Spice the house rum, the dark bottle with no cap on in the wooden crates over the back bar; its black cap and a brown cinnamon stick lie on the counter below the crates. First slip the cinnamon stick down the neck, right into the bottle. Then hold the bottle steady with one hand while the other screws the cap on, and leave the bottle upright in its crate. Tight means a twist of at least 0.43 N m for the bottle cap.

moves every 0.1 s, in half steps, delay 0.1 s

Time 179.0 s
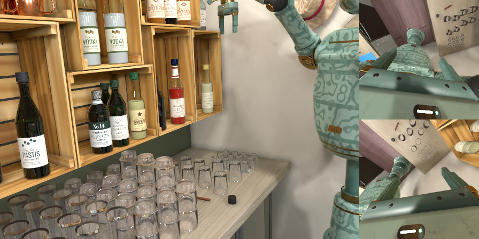C512 R554483628499600500464500593110e596456576 L603466526500600500465500594110e649444481

hold
R500502500 L500502500
R502508499e493516498 L502508499e500510500
R502518499e489530498 L502518499e500520500
R500530500e489540498 L500530500e501530502
R500538500e489546498 L500538500e500538500
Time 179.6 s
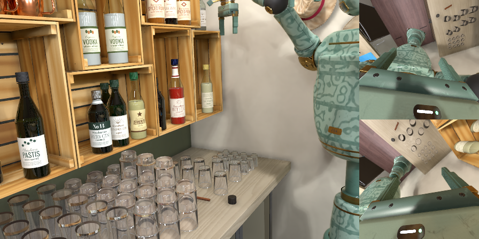C512 R555485628499600500464500593110e595459575 L603468526500600500465500594110e649446481

R500546500e488554496 L500546500e497544497
R500552500e487558494 L502552499e494548489
R500550500e490556495 L502552499e495546491
R501548497e492552494 L500548500e496546495
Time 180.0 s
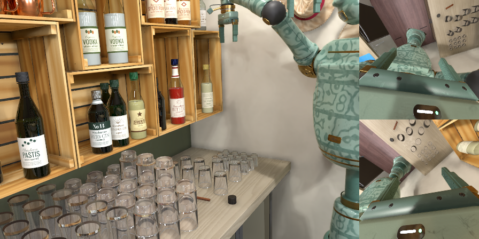C512 R554495628499600500464500593110e592470574 L603478526500600500465500594110e649455479

R502544499e492548496 L500544500e497544497
R500540500e496544499 L502540499e497542499
R500542500e494544500 L502540499e499542498
R500544500e493548498 L500544500e497542497
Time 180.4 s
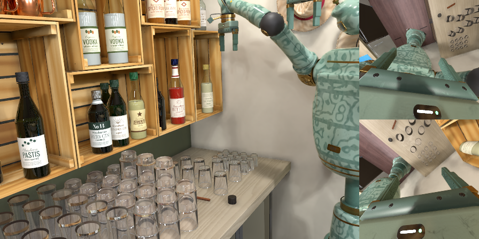C512 R554505628499600500464500593110e591480574 L603488525500600500465500594110e648464479

R502542499e493546498 L500542500e497542497
R500538500e496542499 L500540500e497542499
R500542500e495544497 L502542499e497542497
R502542499e493546498 L502542499e497542497
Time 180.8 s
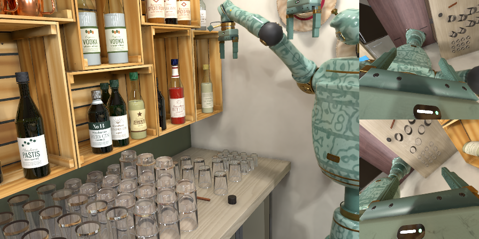C512 R554513628499600500464500593110e589490573 L602497525500600500465500594110e647473478

R502544499e492546496 L500542500e495544497
R500544500e492546496 L500544500e494544496
R500542500e493544498 L500542500e495542497
R500540500e493544498 L500542500e497542497
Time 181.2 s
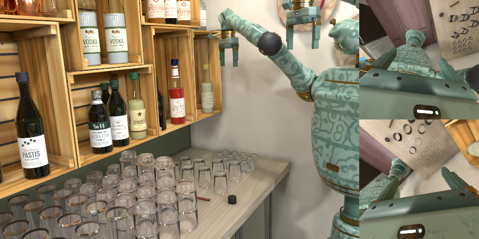C512 R554523628499600500464500593110e588500573 L602506525500600500465500594110e646482477

R502540499e493544498 L502542499e495542497
R502544499e492546496 L502544499e494544494
R502544499e492546496 L500544500e494544494
R500542500e492544496 L500542500e494544496
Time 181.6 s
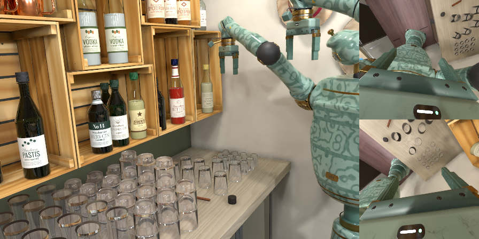C512 R554532628499600500464500593110e586509572 L602515525500600500465500594110e645491476

R500542500e492544496 L503542501e494542496
R503542501e490544497 L503540501e494542496
R503540501e490542497 L503540501e494542496
R502534499e496538499 L502534499e496540501
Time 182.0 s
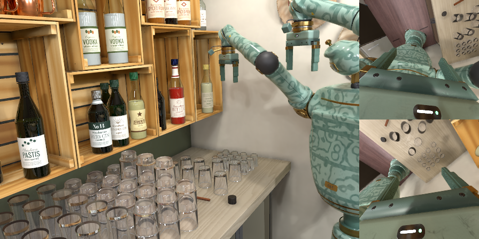C512 R554541628499600500464500593110e584518571 L602524525500600500465500594110e644500475

R502524499e498530501 L503524501e499534504
R504514501e498518501 L504514501e501520504
Re498508501
hold
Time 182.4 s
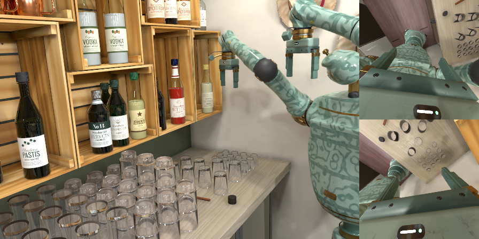C512 R554546628500600500464500593110e584524571 L603529525499600500465500594110e644507476

hold
hold
hold
R500500500500500500460 L489526504501506504460
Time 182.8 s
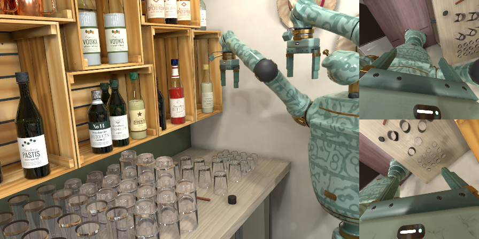C512 R554546628499600500464500593110e584525571 L603529526500600500465500594110e644507476

R499500498500500500460 L475554508503512508460
R499500498500500500460 L460582512504518513460
R499500498500500500464 L448600515506522517489
L445612519506524519500
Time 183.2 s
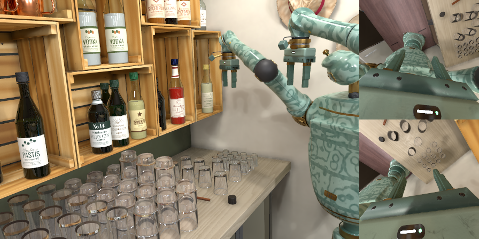C512 R554546628499600500464500593070e584525571 L598539527494600501472497596062e638511470

L445614519506524519500
L445614519506526519500
L443616517506526519500
L443616517505526520500
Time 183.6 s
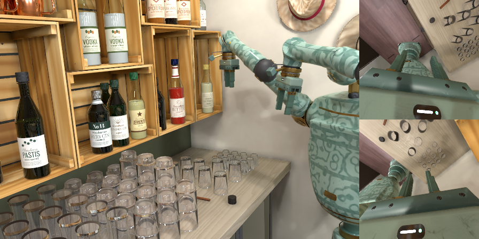C512 R554546628499600500464500593034e584525571 L587563531482598507490491599061e626523462

L443616519505526521500
L443616519507526521500
L443618517506526519500
L443616517505526520500
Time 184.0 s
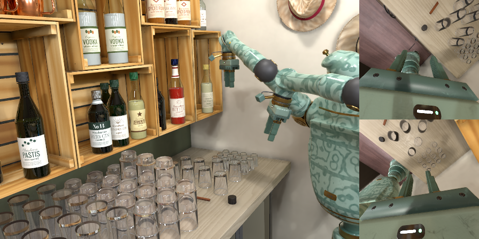C512 R554546628499600500464500593034e584525571 L575587535471594516511486599061e616538458

L443616517505526521500
L445616519505526521500
L446618520504526524500
L447618524503528527500e477592506
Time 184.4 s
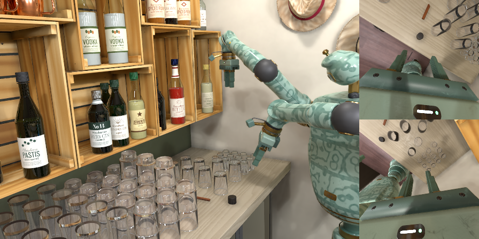C512 R554546628499600500464500593034e584525571 L563611539463589526531485594061e609554457

L448616526501528529500e480596511
L454608526500528532500e486592515
L460598526498526532500
L469578521499522528500
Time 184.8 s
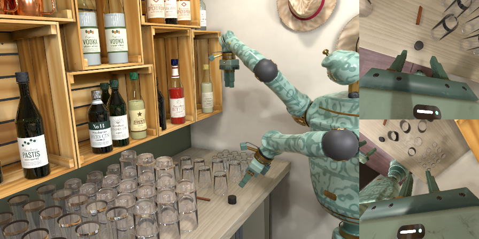C512 R554546628499600500464500593034e584525571 L553634545453580537551491585061e605573460

L477556514498516520500
L487528504498508511500
hold
hold
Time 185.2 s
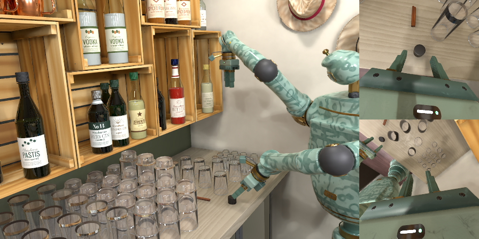C512 R554546628499600500464500593034e584525571 L548646549447574542562499579061e604583462

L499500498
hold
hold
L492512509
L482524517501498502500
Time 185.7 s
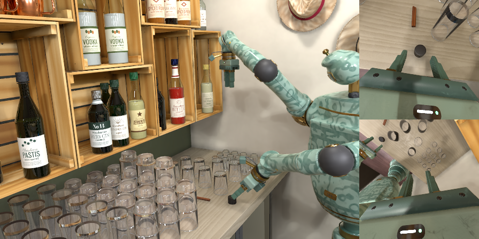C512 R554546628499600500464500593034e584525571 L548647548447573542562500579061e604583462

L479530520
L479530518
L482526517
L487522513
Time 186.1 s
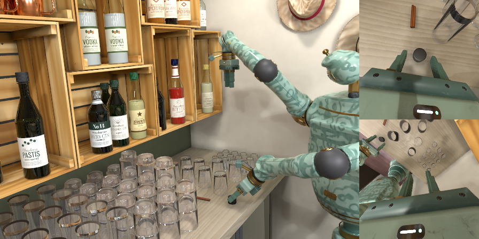C512 R554546628499600500464500593034e583525571 L544652552446573542561500579061e604588468

L492512507500500500500
hold
hold
L502500499500500500466
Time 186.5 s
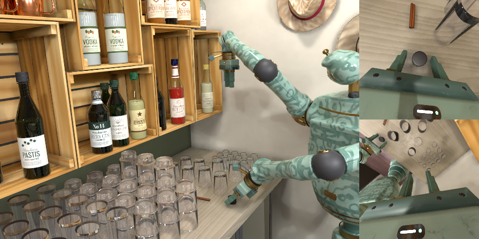C512 R554546628499600500464500593034e584525571 L541655554446573542561500579061e603590471

hold
hold
hold
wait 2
R489520485500506500500e501508485 L506474494
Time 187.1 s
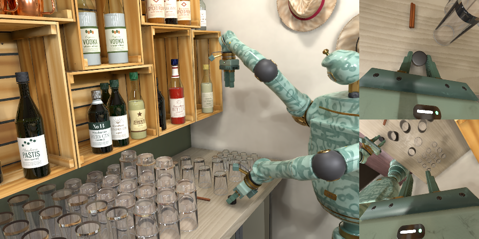C512 R554546628499600500464500593034e583525571 L542655554446573542561500579033e603590471

R476544468499510498500e492528469 L510448486
R462568450499516498500e475558456 L510430461499496498500
R454582438499520498500 L507424434499488498500
R448594433499522496500e472584448 L502422413499482496500
